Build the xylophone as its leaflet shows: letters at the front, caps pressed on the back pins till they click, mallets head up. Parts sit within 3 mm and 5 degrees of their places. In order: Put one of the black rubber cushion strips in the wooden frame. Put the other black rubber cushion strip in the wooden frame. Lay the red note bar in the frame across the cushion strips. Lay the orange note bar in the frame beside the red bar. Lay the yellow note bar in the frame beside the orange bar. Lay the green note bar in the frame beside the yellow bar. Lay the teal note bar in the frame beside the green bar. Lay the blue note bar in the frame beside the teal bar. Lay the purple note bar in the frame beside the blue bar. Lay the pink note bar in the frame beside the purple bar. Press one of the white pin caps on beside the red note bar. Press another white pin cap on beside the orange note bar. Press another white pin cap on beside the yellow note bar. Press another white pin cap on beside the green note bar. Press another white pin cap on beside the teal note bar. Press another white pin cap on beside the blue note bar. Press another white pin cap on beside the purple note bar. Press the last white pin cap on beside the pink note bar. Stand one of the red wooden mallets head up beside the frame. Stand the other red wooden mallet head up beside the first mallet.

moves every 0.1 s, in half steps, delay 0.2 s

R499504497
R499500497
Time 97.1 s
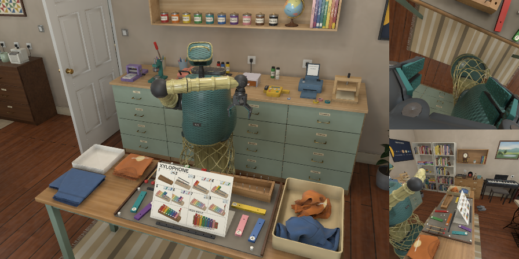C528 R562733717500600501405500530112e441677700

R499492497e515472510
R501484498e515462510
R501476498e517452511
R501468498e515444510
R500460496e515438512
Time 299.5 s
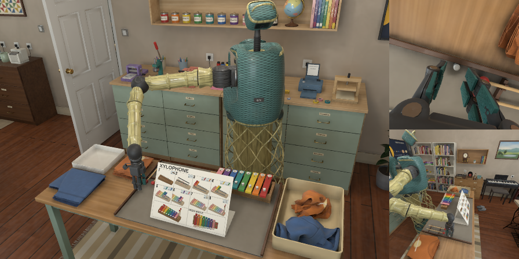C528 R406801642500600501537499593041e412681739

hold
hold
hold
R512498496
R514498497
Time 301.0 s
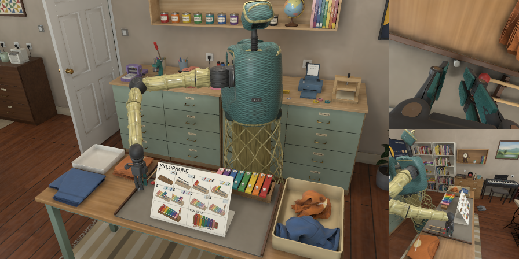C528 R409802641500600501537499593033e412681740

R503524497501498498500
hold
hold
R503502499500500500467
hold
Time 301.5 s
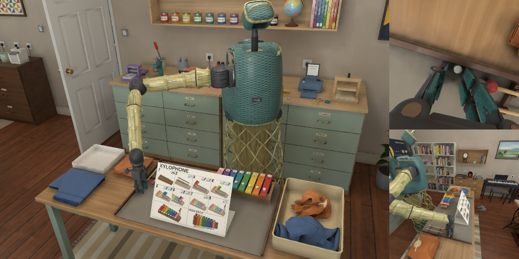C528 R408808641500600502536498593033e412681735

hold
hold
R505502498
R505488498
R505470498
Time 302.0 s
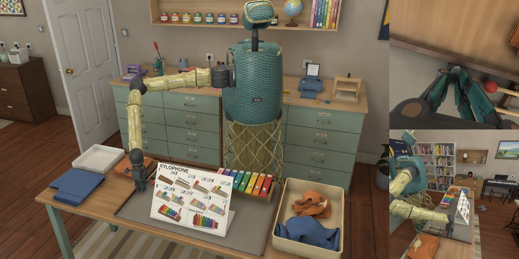C528 R408808641500600501536499593014e412681735

R516452497500498500500
R533442498503494499500
R559440497503488499500
R583446495503482499500e499496547
R594452495502478501500e499496542
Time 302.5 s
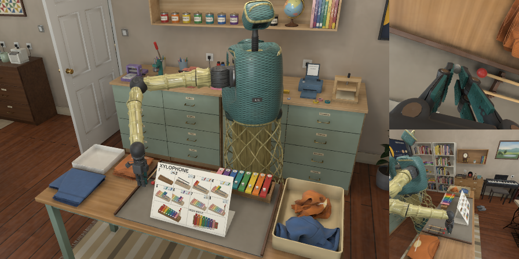C528 R413796641500600501533499594014e412681741

R595456498503478499500e500500540
R593460497501476498500e500502540
R592462494501474498500
R590466494501474498500
R590472494503472499500
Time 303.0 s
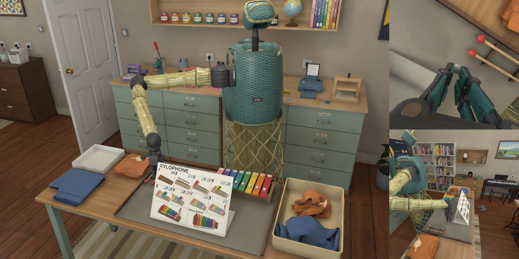C528 R437782641500600501513499599014e412680743

R591484496503472499500
R591498496501472498500
R591504498501472498500
R592506501501472498500
R590508500501472498500
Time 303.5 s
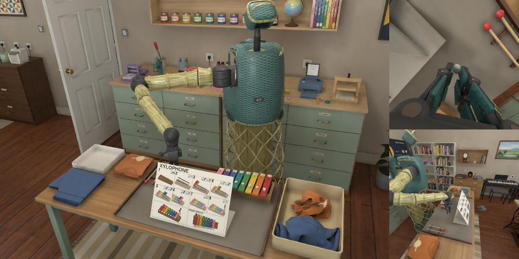C528 R463776641500600501486499599014e412679735

R590508500501472498500
R587508501501474498500e501508503
R589510502499474497500
R589510502499474497500
R587510501501476498500
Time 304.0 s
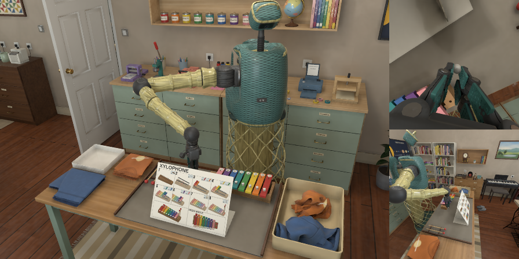C528 R490777642499600501461499592014e414679720

R587514503501478496500
R591516502501480498500e515510448
R583514502500486500500
R568514502500490500500
R547516501501492498500
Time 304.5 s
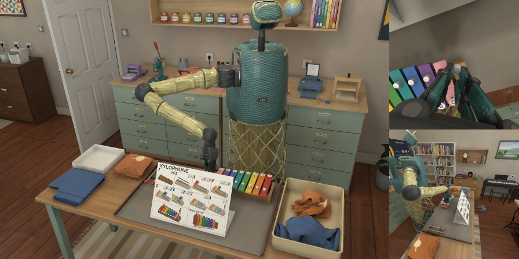C528 R515779643500600501442499582014e419681700

R529518498
R511514498500498500500
hold
hold
hold
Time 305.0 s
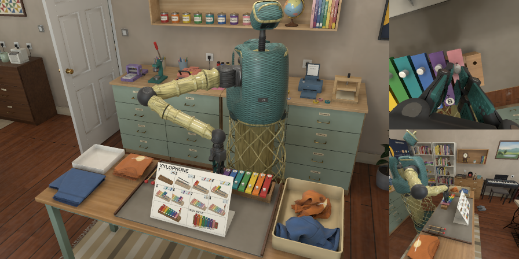C528 R524783643500600501438499579014e424684689

hold
hold
R499506497
R496506499
R494506500
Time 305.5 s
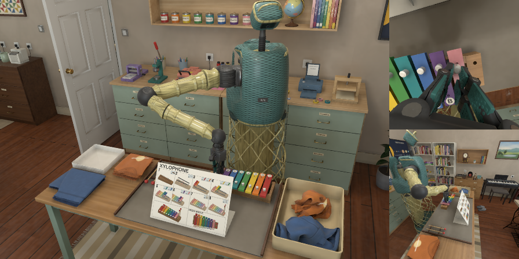C528 R524782643500600501438499579014e424684689

R492508499
hold
hold
hold
R508510501498500499500
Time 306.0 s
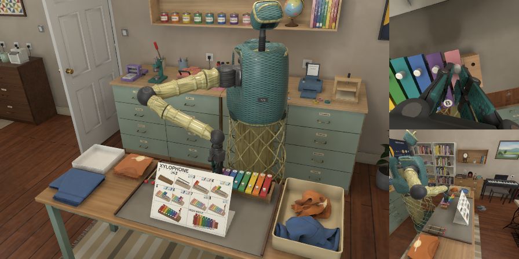C528 R522783643500600501438499579014e423684690

R513518501
R509514499
hold
hold
hold
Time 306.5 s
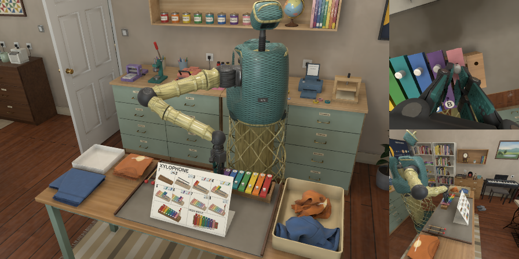C528 R524785644501600500438500579014e424685689

hold
R501504496
R501506496
R501508498499500502500
R501512498
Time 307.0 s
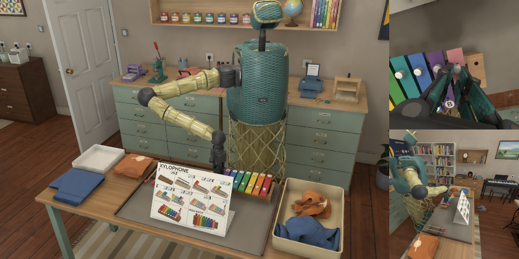C528 R524786644501600500438500579014e424685689

R501514498
R501514498
R501514498
R501518498
R501522498
